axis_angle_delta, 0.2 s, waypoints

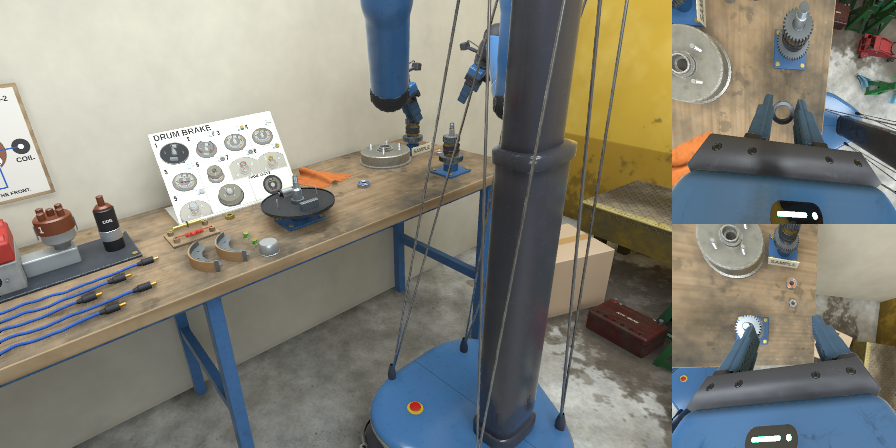R 398 -442 275, 55 -16 -82, 16 -94 29, 75. L 448 -229 229, -5 -42 -91, -99 15 -1, 31. Base. Camera -618 859 569, 74 -51 -43, -60 -80 -8

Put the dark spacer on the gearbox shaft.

right position: -0.1 -0.1 0.0; rotation: 0.57 -0.82 0.07 0.1
left position: -0.1 -0.1 0.0; rotation: 0.82 -0.58 0.00 0.1; gripper: 0.0
base: -0.7 -4.2 -0.3
